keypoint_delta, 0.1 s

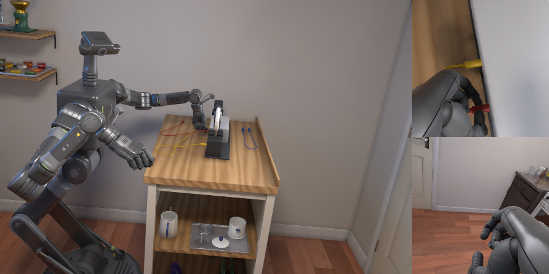R -155 569 1180, 35 91 23, 85 -20 -49, 11, tips 18 28 106, 18 66 108, 6 43 75, -10 40 66, -21 39 60. L 77 761 2105, 43 75 -50, 13 -60 -79, 0, tips 14 -37 106, 18 -57 109, 7 -45 62, -10 -43 56, -22 -42 51. Base. Camera 812, 3 35 94, 100 -9 0

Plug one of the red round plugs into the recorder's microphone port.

R501500500503500498496501502t500500500i500501500m500500500r500500500l500500500 L509499498501501502500501501t507475482i506526480m500499499r500499499l500500500
